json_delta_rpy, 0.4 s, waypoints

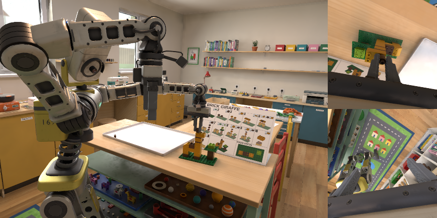R 279 -373 382, 0 0 -100, 0 -100 0, 110. L 593 91 175, 0 0 -100, -81 59 0, 15. Base. Camera 207 -957 514, 18 96 -21, 98 -18 4

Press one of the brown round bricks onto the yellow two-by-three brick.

{"left": {"position": {"x": 0.0, "y": -0.1, "z": -5.5}, "grip": 0.00}}
